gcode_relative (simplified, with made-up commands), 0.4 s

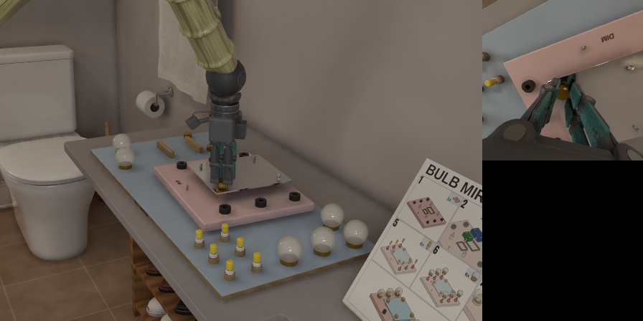R 685 -377 97, 0 0 -100, 77 64 0, 21. Camera -125 -1363 652, 61 70 -38, 76 -65 4

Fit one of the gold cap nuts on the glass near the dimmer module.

G91 G1 X-0.5 Y0.8 Z-0.6 A0.0 B0.1 C-45.9 S11.0
